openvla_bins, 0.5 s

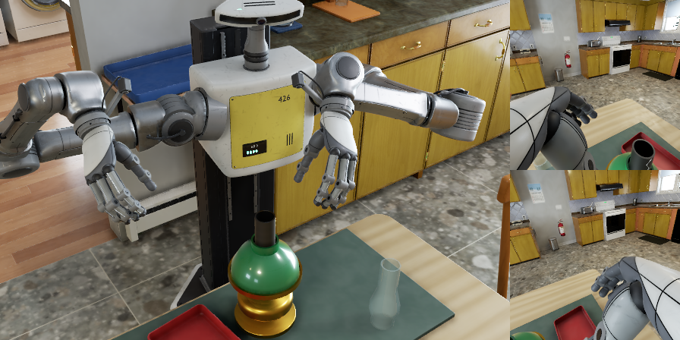R -199 48 1076, 64 70 31, -16 52 -84, 74, tips 11 6 134, 25 96 136, 6 96 135, -11 97 131. L 102 31 1124, -46 86 21, -39 -41 83, 89, tips 10 1 134, 25 -104 135, 6 -104 135, -11 -105 131. Camera 1790, -1 -83 -55

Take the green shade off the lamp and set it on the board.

141 144 146 137 75 142 181 128 128 128 128 128 128 128 128 128 128 128 128 96 142 125 159 145 114 218 128 128 128 128 128 128 128 128 128 128 128 128
